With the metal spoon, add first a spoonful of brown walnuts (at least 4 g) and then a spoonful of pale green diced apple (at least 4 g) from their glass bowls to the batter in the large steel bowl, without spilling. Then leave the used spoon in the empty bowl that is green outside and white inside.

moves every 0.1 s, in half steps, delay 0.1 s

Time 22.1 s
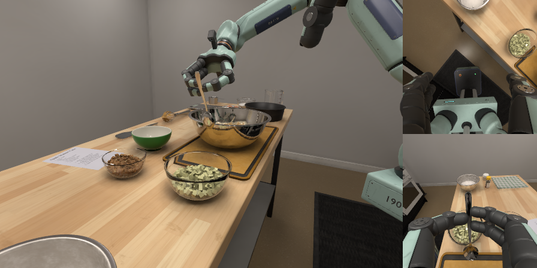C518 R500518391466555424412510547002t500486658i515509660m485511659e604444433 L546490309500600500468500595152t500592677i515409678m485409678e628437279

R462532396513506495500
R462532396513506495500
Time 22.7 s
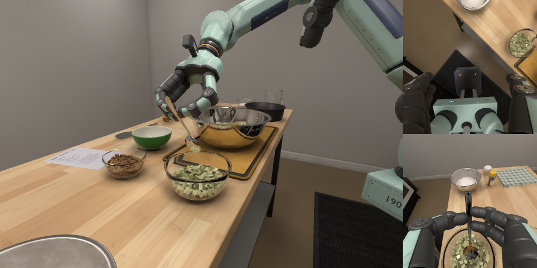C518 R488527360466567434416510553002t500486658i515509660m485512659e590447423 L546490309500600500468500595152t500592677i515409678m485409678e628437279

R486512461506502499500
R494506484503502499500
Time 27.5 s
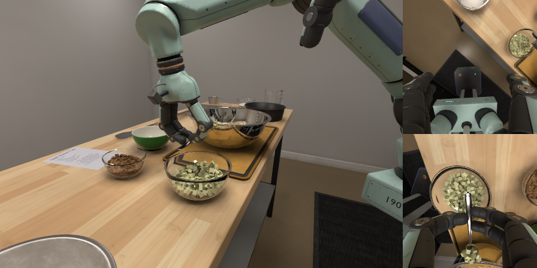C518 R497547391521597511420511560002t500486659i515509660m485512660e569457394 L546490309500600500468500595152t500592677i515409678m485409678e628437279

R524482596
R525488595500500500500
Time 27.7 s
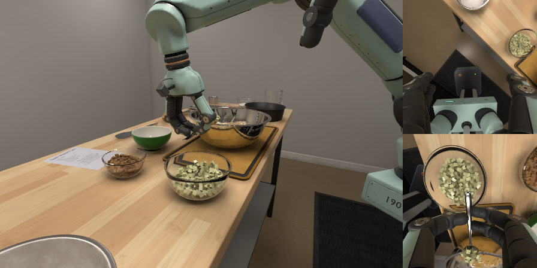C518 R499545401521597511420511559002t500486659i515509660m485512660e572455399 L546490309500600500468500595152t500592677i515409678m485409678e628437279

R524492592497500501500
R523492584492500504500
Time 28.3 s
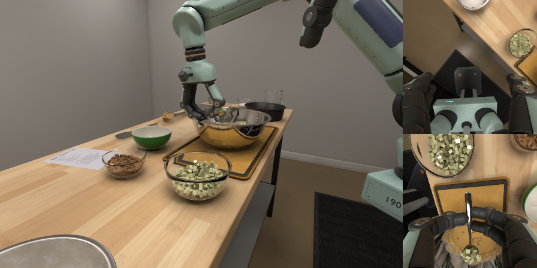C518 R507541425512599497419512558002t500486659i515509660m485512660e584448415 L546490309500600500468500595152t500592677i515409678m485409678e628437279

R524476539456500525500
R523476540452502528500
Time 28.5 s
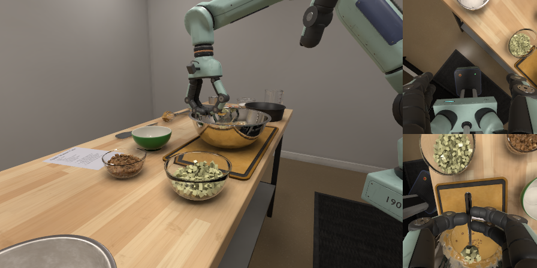C518 R509538429504598483418513556002t500486659i515509660m485512660e591446421 L546490309500600500468500595152t500592677i515409678m485409678e628437279

R523476537451502529500
R523476540450500531500
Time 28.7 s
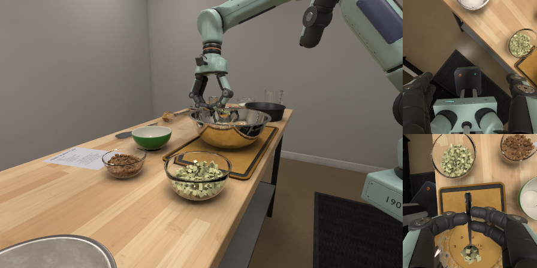C518 R511535433494594466417514554002t500486659i515509660m485512660e596445427 L546490309500600500468500595152t500592677i515409678m485409678e628437279

R526476540448500530500
R527480543448500530500
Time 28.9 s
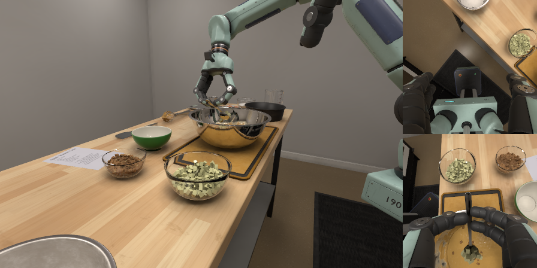C518 R514532436484585450415514551002t500486659i515509660m485512660e599446432 L546490309500600500468500595152t500592677i515409678m485409678e628437279

R525484544448500530500
R526486547448500530500
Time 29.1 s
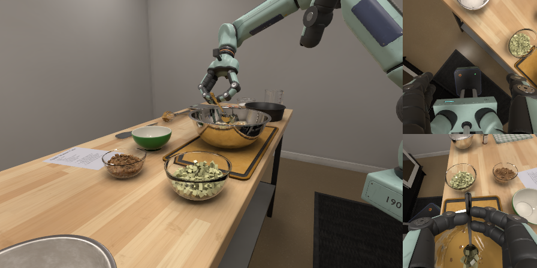C518 R516530440475572436414514549002t500486659i515509660m485512660e600449437 L546490309500600500468500595152t500592677i515409678m485409678e628437279

R526490547450500531500
R523494540455500527500
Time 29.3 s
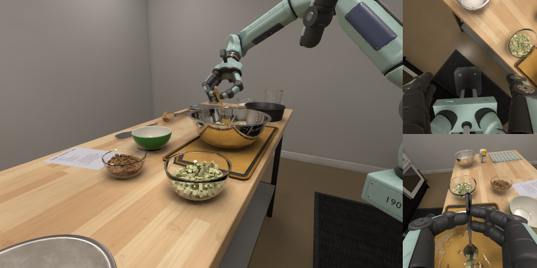C518 R519528445468557424412513546002t500486659i515509660m485512660e600455444 L546490309500600500468500595152t500592677i515409678m485409678e628437279

R521496534461500522500
R514498522474500513500
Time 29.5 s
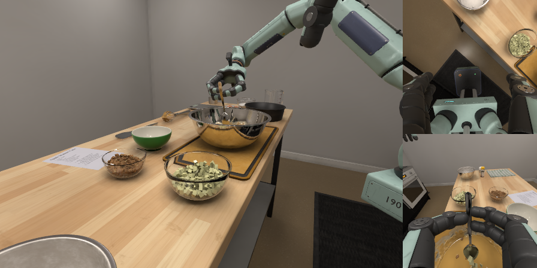C518 R521526449463541417411511545002t500486659i515509660m485512660e600460450 L546490309500600500468500595152t500592677i515409678m485409678e628437279

R508500513484500509500
R505500503492500504500
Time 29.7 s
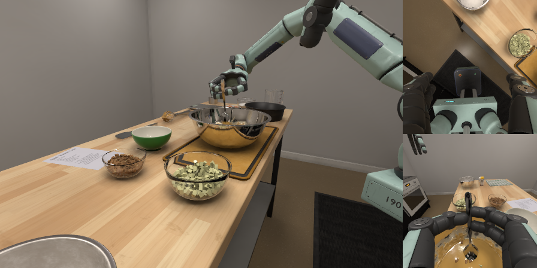C518 R522526451461532414411511544002t500486659i515509660m485512660e601462452 L546490309500600500468500595152t500592677i515409678m485409678e628437279

hold
hold
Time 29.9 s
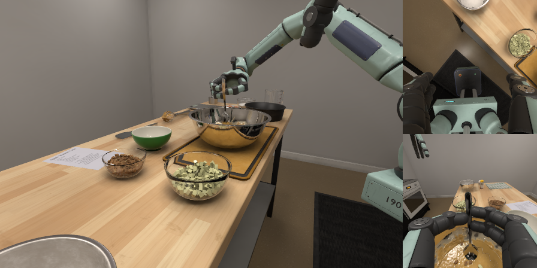C518 R523525452461530413411511544002t500486659i515509660m485512660e601463453 L546490309500600500468500595152t500592677i515409678m485409678e628437279

R500502500
R498502499
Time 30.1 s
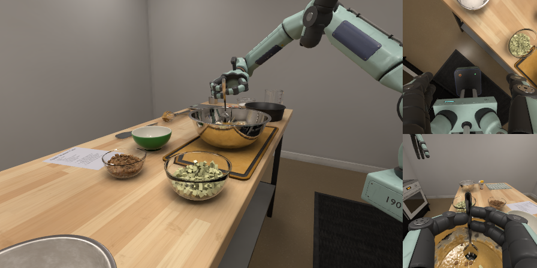C518 R523525452461530413411511544002t500486659i515509660m485512660e601463453 L546490309500600500468500595152t500592677i515409678m485409678e628437279

R489498495501500498500
R476492489504502498500
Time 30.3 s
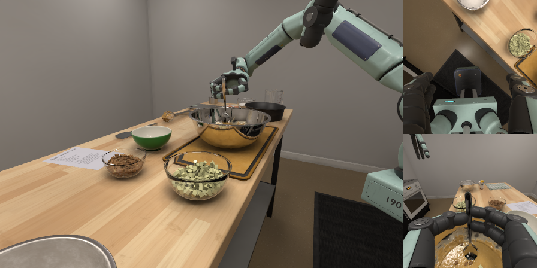C518 R523525452461530413411511544002t500486659i515509660m485512660e600463453 L546490309500600500468500595152t500592677i515409678m485409678e628437279

R454482478511506495500
R435472467516510494500
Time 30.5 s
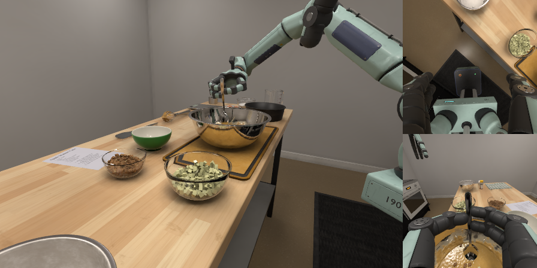C518 R519524450460532414411511545002t500486659i515509660m485512660e599461450 L546490309500600500468500595152t500592677i515409678m485409678e628437279

R420464462519514494500
R409460459522516493500
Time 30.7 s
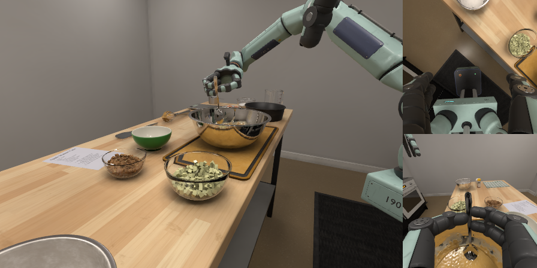C518 R512521447458538417413510549002t500486659i515509660m485512660e598458446 L546490309500600500468500595152t500592677i515409678m485409678e628437279

R403460460525516493500
R402464462526516491500
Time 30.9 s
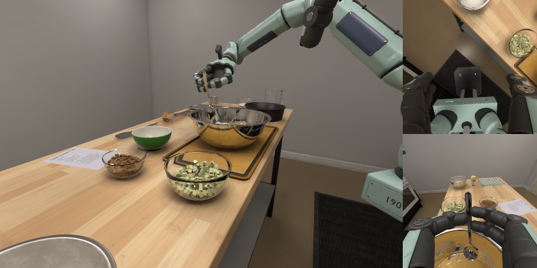C518 R502517443455546423416509554002t500486659i515509660m485512660e595455441 L546490309500600500468500595152t500592677i515409678m485409678e628437279

R400478465527516492500
R397492466528516495500
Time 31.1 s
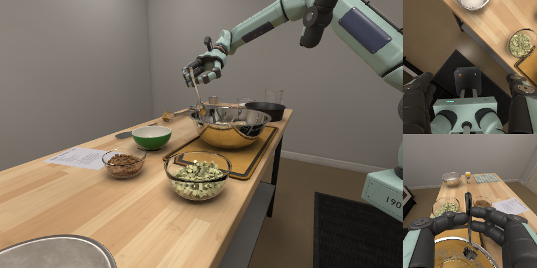C518 R491514439454554430419507559002t500486659i515509660m485512660e592454436 L546490309500600500468500595152t500592677i515409678m485409678e628437279

R399514467528516495500
R404534470528518495500
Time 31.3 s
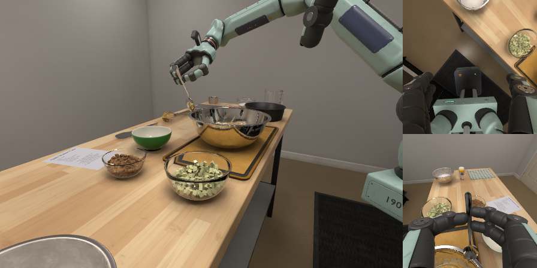C518 R480514436452561438422502563002t500486659i515509660m485512660e587455433 L546490309500600500468500595152t500592677i515409678m485409678e628437279

R406550474528516495500
R409560477528514498500
